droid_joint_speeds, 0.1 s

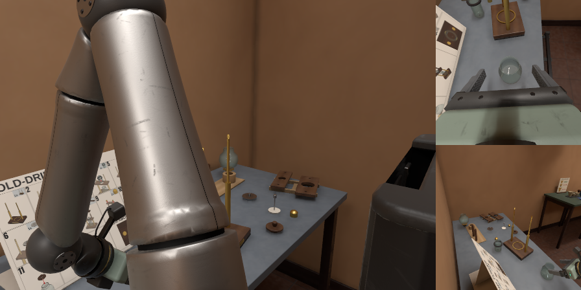R joints 29 28 28 141 -92 59 -18, 380 -181 122, 10 -74 -67, -99 -13 0, 104. Torso joints 454. Base. Camera -104 160 550, 60 -75 -27, -78 -62 0

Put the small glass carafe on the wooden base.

[-0.06, 0.06, 0.02, -0.02, 0.03, 0.05, 0.05, 0.05, 0.000, 0.000, 0.000, 0.00]
